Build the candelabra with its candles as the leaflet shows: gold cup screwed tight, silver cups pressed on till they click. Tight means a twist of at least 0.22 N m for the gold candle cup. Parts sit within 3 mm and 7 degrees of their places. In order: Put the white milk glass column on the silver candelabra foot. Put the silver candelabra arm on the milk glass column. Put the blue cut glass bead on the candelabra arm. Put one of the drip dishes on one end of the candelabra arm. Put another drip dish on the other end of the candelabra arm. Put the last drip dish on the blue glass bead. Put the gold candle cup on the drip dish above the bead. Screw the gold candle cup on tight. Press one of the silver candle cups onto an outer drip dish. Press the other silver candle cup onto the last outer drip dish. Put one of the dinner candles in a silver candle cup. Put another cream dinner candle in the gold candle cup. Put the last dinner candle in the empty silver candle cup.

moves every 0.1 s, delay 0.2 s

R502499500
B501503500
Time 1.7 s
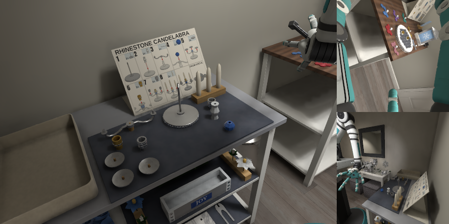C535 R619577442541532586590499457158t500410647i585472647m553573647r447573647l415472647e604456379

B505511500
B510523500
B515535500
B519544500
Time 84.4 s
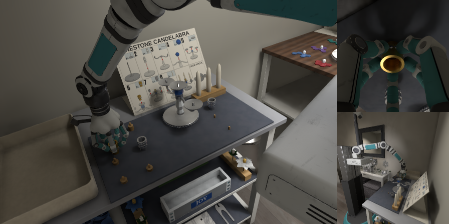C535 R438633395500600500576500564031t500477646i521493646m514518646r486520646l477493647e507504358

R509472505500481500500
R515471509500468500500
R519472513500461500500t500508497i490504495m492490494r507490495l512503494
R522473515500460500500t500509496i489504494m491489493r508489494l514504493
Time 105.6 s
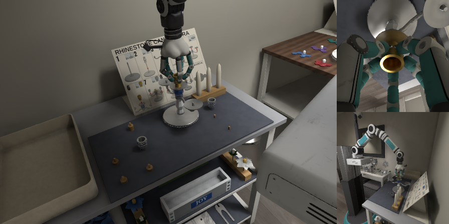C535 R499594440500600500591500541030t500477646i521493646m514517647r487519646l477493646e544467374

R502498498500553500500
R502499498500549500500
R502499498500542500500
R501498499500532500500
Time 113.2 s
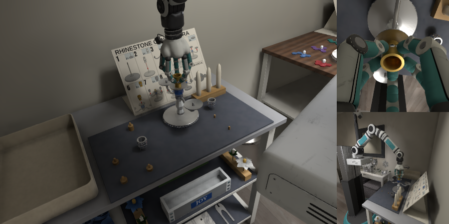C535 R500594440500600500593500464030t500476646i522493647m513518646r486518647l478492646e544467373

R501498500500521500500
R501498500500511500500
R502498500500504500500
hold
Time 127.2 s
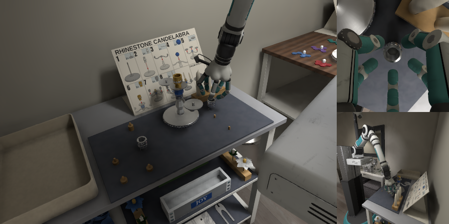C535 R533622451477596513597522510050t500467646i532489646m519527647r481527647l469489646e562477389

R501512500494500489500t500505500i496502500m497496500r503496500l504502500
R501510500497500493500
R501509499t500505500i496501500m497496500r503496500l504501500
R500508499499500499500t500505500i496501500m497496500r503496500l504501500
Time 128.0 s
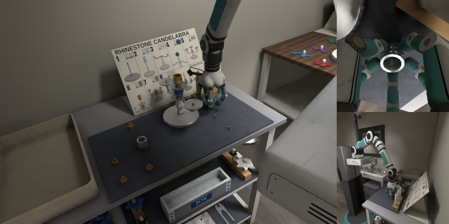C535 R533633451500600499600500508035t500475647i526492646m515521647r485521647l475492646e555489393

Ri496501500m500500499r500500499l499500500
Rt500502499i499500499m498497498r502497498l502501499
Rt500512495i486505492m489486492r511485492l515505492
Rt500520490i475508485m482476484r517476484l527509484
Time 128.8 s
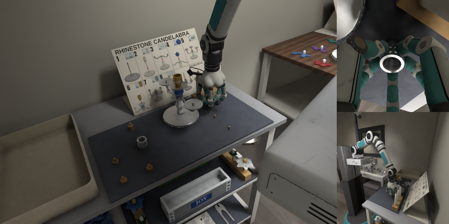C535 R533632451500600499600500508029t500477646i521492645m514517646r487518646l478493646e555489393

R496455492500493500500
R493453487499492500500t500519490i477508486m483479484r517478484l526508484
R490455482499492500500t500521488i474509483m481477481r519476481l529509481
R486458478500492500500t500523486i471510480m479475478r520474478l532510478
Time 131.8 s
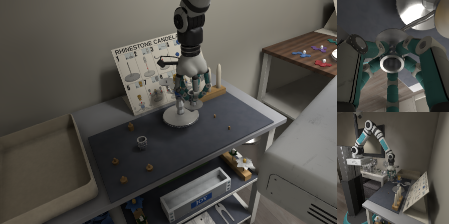C535 R512601416500600500590500545028t500477646i520493645m513517646r487518646l478493646e548458365

R501502499
R501504499
R501506500
R501506500
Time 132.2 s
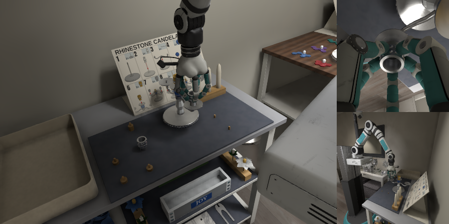C535 R512602416500600500590500545028t500477646i520493645m513517646r487518646l478493646e548458365

R502506499
R502508499
R501508500i472510481
Ri470510479m479473477r521472477l532511478
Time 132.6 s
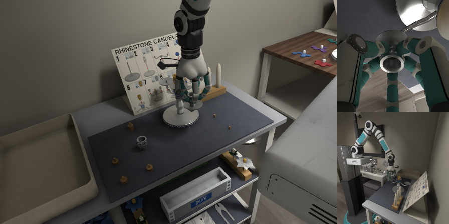C535 R512603416500600500590500545028t500477646i520493645m513517646r487518646l478493646e548459366

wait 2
R501504499
R501502499
R501499499
R501497499500500500500
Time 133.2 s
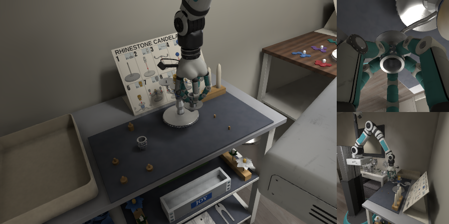C535 R512603416500600500590500544028t500477646i520493645m513517646r487518646l478493646e547459366

R501497499
hold
hold
hold
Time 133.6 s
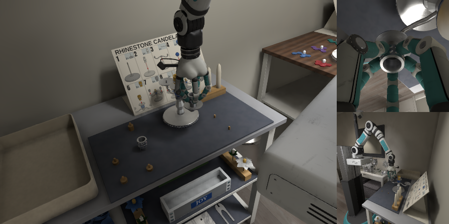C535 R512603416500600500590500544028t500477646i520493645m513517646r487518646l478493646e548459366

Rt500512494i484506491m488485490r511484490l518505491
R501498499t500501500i499500500m500499500r500499500l501500500
R501499499t500499500i501500500m500501500r500501500l499500500
R501497499
R499485499500498504500t500500499i500500499m500500499r500500499l500500499
R495471497500496508500t500501499i498500499m499498499r501498499l502500499
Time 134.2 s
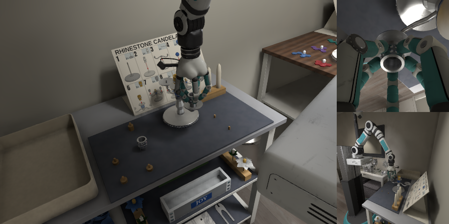C535 R512602416500600500590500544033t500475646i523492646m515519647r486520647l476493647e548458366

R483467492500494510500t500497500i501499500m500500499r499500499l498499500
R469474487500493512500t500493500i506498500m504505499r497504499l494498500
R460491484500492513500t500492501i508498501m505508500r495507500l492497500
R457505484500492513500i507498501
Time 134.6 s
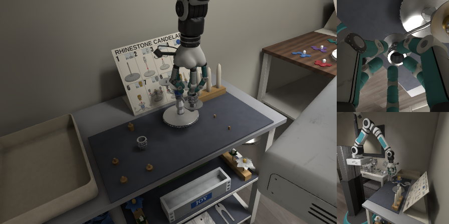C535 R506592414489599500586510550033t500474646i522492646m515519646r485520646l476493646e552453361

R457516484500493513500i505499501
R458521484500493514500
R460525484500492514500
R462527485500492514500
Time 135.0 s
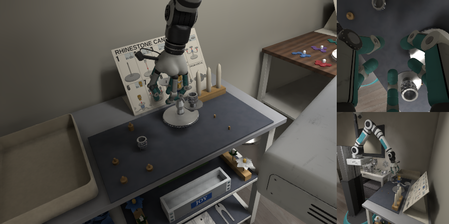C535 R487595407471596497577525559049t500468646i530490646m520526646r481526646l469490646e548454359

R463529486500493513500
R466530486500493513500
R474526489500494511500
R484519493500496508500
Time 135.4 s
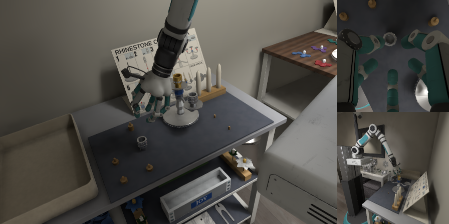C535 R470606400454589492563539567049t500467647i531490647m520526646r480526646l469490646e538463364

R493510497
R499503499500500502500
R501500500
hold
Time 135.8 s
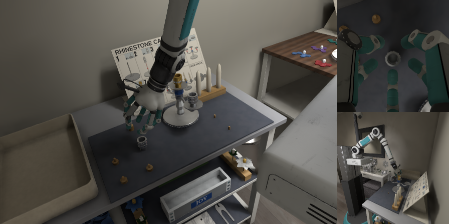C535 R463613397447584490556544570049t500467647i531490647m520526646r480526646l469490646e532472368

R501500500
R501504500501501496500
R502508499501501490500
R501511499501502487500
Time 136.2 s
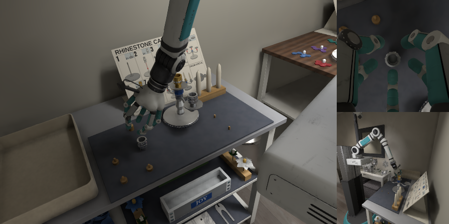C535 R463614397447584490557544570049t500467647i531490647m520526646r480526646l469490646e532472368

R501513499502503486500
R501513499502503486500
R501512500502502486500
R501512500502502486500
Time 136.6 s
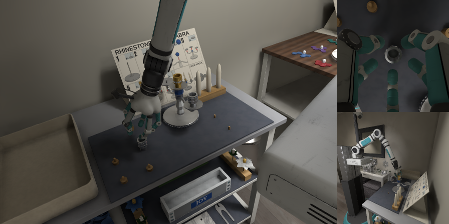C535 R463619397464593494566531569049t500467647i531490647m520526646r480526646l469490646e528474366

R501513500502503485500
R500514499502503485500
R501514500502503485500t500501500i499500500m499500500r501500500
R501512500502503487500t500504500i496501500m497497500r503497500l503501500
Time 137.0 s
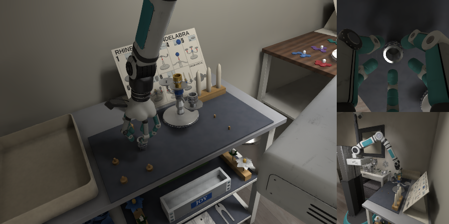C535 R464624397481598497572516567049t500467647i531490647m520526646r480526646l469490646e522479363

R501510500501502491500t500505500i495501500r503496500
R502509500t500505500i495502500m497496500l504501500
R502508500t500505500i495502500m497496500r503496500l504501500
R501505500t500505500i495502500m497496500r503496500
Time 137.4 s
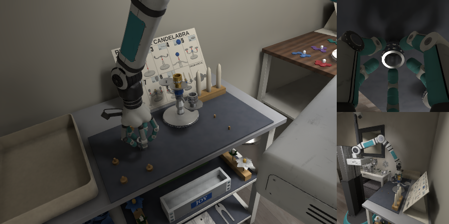C535 R464631397500600500576500565042t500471647i527491647m517524646r483524647l471491646e516487362

Rt500505500i495502500m497496500r503496500l504501500
R501499500t500505500i495502500m497496500r503496500l504501501
Rt500499500i500500499m497496500r500499500
Rt500499499i500500499m500500499r500500499l504502500
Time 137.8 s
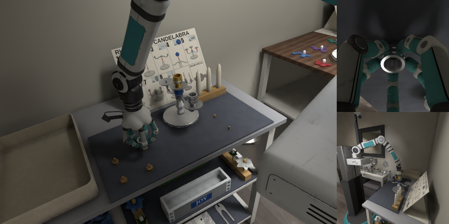C535 R464633397500600500576500565033t500476647i523493647m515520647r485521647l475492646e515489363

Rt500499499m500500499r500500499l506502499
Rt500510496i487504495m493490495r508490495l511504495
Rt500518491i476507487m486480487r515480487l521507487
Rt500520490i473508484m483477484r516477485l524508484
hold
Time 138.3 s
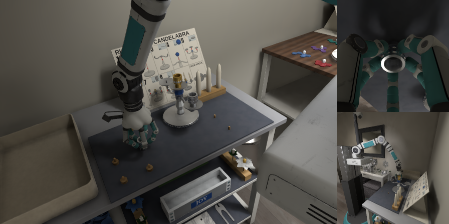C535 R464633397500600500576500565034t500476646i524493647m515520647r485521647l478492647e515489363

Rt500518491
R502498500l523509486
Ri475509485
hold
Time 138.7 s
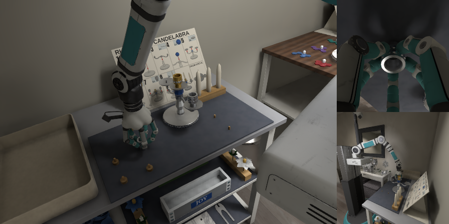C535 R464633397500600500576500565029t500479646i521493646m513519646r487519646l479492646e515489363

hold
R501487501
R502475503500501500500
R506466513500503500500t500519489i473509483m484476483r516477483l524510484
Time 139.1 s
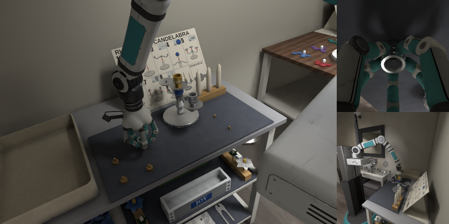C535 R464633397500600500576500565029t500479646i521493646m513519646r486519646l479493646e515489363

R511464524500504500500t500518491i475508485m485477485r515478485l522509486
R513463533500504500500t500519490i474509484m484476483r516477484l524510485
R514465535500504500500t500521488i471510481m483473480r518474481l527511482
R515467537500505500500t500523486i468511478m481471477r519472478l530512479
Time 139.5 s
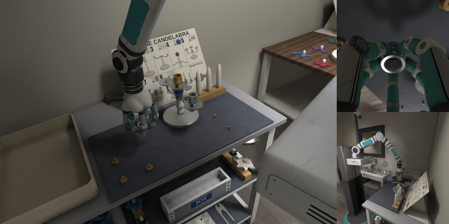C535 R466618404500600500579500561029t500479646i521493646m513519647r486519646l479493646e520481363

R516469537500505499500t500524485i467511476m480470475r520471476l531512477
R516469539500505499500
R516471539500505500500
R516472540500505500500
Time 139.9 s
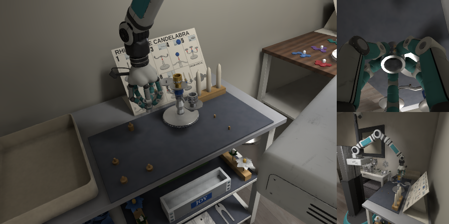C535 R472605420500600500583500556029t500479646i521493646m513519646r487519646l479493646e528475367

R516473540500505500500
R517475541501504500500
R517477542501504500500
R518481543500505500500
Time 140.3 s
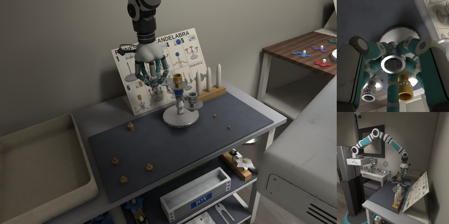C535 R478593438500600500587500549029t500479646i521493646m513519646r487519646l479493646e534475372

R517486542500505500500
R515495536500504500500i467512476r520470476l530513478
R512503527500503500500
R507509516501502500500
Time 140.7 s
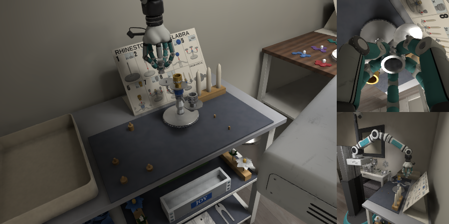C535 R484586456500600500590500544029t500479646i521493646m513519646r487519646l479493646e538480379

R503510507501501500500
R502507501
hold
hold
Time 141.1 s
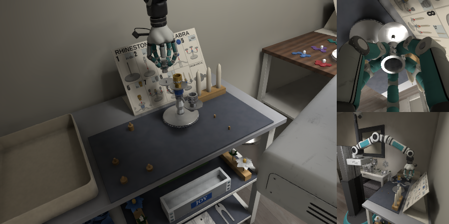C535 R487590463500600499591500541029t500479646i521493646m513519646r487519646l479493646e538487384

hold
hold
hold
R500499499
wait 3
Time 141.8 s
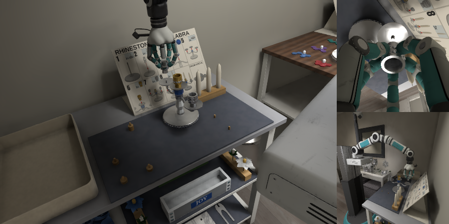C535 R487591463500600500591500541029t500479646i521493646m513519646r487519646l479493646e538487384

R502510499
R502521499
R502521499
R502513500t499524485i468513476m481469474l529513479
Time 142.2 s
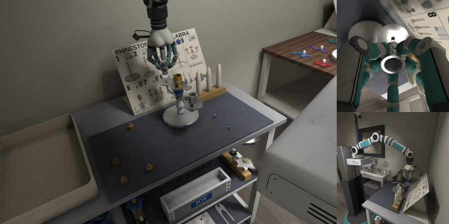C535 R487594463500600500591500541029t500479646i521493646m513519646r486519646l479493646e538488385

R502509499t499519489i474511483m485474481r516475482l523511485
R501506499t499517490i477510485m486476483r514477484l520511487
R501503499i476510485
hold
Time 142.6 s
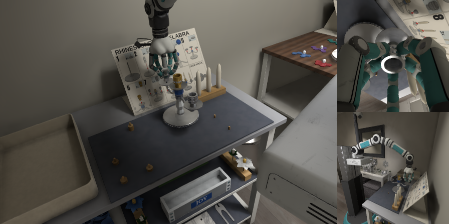C535 R487600463500600500591500541029t500479646i521494646m513519646r486519646l479493646e537492386

R501499499
hold
hold
hold
hold
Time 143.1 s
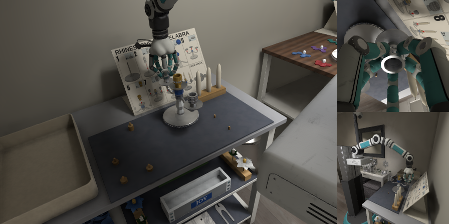C535 R487601463500600500591500541029t500479646i521494646m513519646r486519646l479493646e537492386

R501502499
R501505499
R501506500
R501506500
R502507499t499519490i474510484m485475482r516475483l522511487
R502509499t499521488i471511481m483472479r517473480l525512484
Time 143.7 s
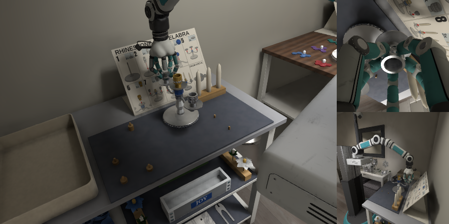C535 R487602463500600500591500541029t500479646i521494646m513519646r486519646l479493646e537494386

Rt499523486i469511478m482470476r519471477l528513481
Rt500524485i467510476m480471476r521471476l532510477
R501508499
hold
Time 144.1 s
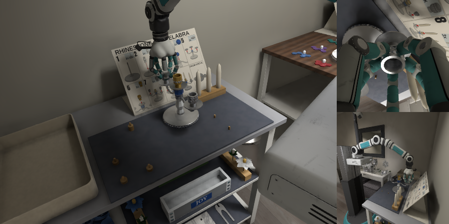C535 R487603463500600500591500541029t500479646i521494646m513519646r486519646l479493646e537495387

hold
R502505499
R502502499
R501499499
R501496499500501500500
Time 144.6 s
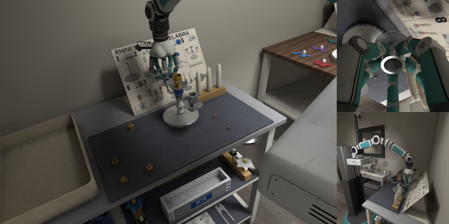C535 R487603463500600500591500541028t500479646i521493646m512519646r486519646l479492646e537495387

hold
hold
Rt500519490i474509484m484477484r516477484l525509485
R501498499t500507497i490503496m494492496r506492496l509503496
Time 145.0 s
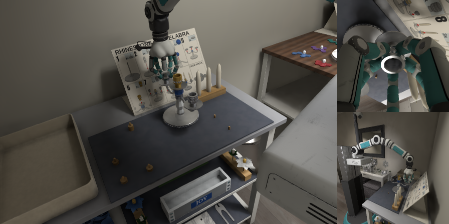C535 R487603463500600500591500541028t500479646i521493646m512519646r486519646l479492646e537494386

Rt500499500i499500500m500499500r500500501l499500500
Ri500500499m500500499r500501500
R501500499t500500499i500500499m500500499r500500499
R502498499t500500499i500500499m500500499r500500499l500500499
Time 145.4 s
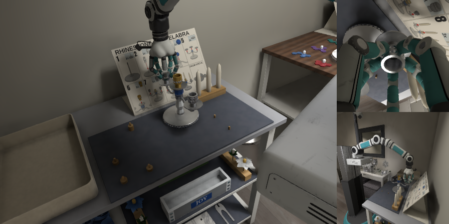C535 R487602463500600500591500541032t500477647i522493647m513520647r485520647l477492647e537493386

R504484500500499502500t500498499i502499499m501502499r499502499l498499499
R509470502501499504500i501500499m500501499r499501499l499500499
R526468507501498508500t500498500i502499499m501502500r499502500l498499500
R542477511501497512500t500498500i502499500r499501500
R552486515502497514500t500498501m502501501l498500501
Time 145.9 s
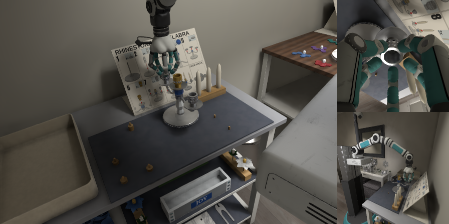C535 R488596463497600501591502541035t500475646i524492646m514522646r485522646l476491646e539488385

R553491515502497515500i501500501
R553495515502496515500t500499501i501500501
R553497515502496514500m501500500
R553499515502496514500
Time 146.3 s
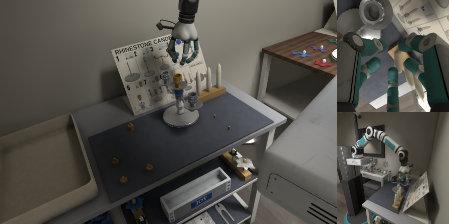C535 R507589469478598502587519546039t500473646i526491646m516523647r484523646l474491646e554477386

R553502515502496514500
R552506515502497514500
R548510514502497514500
R536514510502497511500
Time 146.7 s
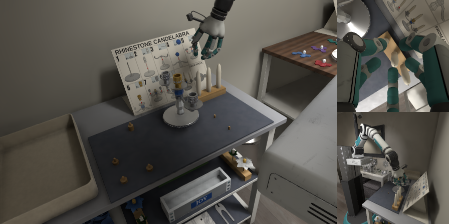C535 R529589477458591503578535551039t500472647i527491647m516523647r484523646l474491647e570477391

R523514505502498508500
R510509501501499504500
hold
hold
